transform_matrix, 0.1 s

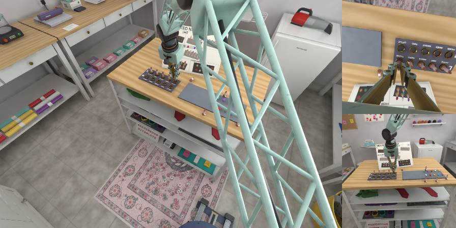R 790 665 75, 24 0 -97, 0 100 0, 11. Camera 44 248 777, 52 31 -80, 51 -86 0
matrix: -0.970 0.000 0.244 0.790 -0.001 1.000 -0.003 0.665 -0.244 -0.003 -0.970 0.075; gripper: 0.011

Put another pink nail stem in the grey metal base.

matrix: -0.970 -0.002 0.244 0.791 -0.002 1.000 0.000 0.665 -0.244 -0.001 -0.970 0.073; gripper: 0.000
